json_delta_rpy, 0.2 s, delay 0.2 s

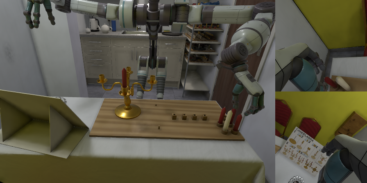R 605 -509 485, 0 0 -100, 100 0 0, 119, tips 21 -14 152, 30 130 154, 6 130 155. L 713 473 156, -1 0 -100, -75 -67 1, 34, tips 21 -30 153, 34 -85 154, 9 -85 154. Base. Camera 1419 96 565, -88 -14 -46, -16 99 1

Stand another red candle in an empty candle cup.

{}
